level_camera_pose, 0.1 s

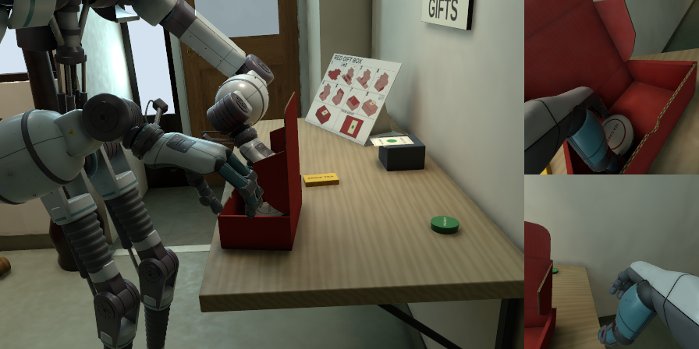R -75 344 755, 40 91 13, 79 -27 -56, 70, tips 21 12 153, 30 103 154, 5 103 154. L -14 494 1050, 0 100 1, -84 0 54, 58, tips 22 -5 153, 21 -110 154, 9 -56 79. Base. Camera 517, -2 36 93, 100 7 0
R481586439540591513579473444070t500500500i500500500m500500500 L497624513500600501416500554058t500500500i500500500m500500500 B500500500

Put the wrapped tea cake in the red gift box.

R481586439540591513579473444071t500499500 L497624513500600501416500554060t500501500i501499500
